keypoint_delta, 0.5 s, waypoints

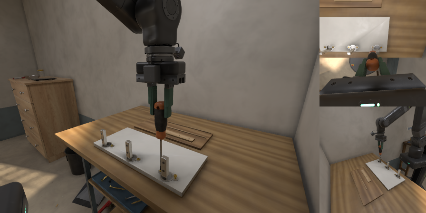R 1 117 355, 0 100 0, 85 0 -53, 31. Base. Camera 1120, 0 28 96, 100 1 0

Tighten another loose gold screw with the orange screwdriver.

R501503498534500516465500486 B499500500
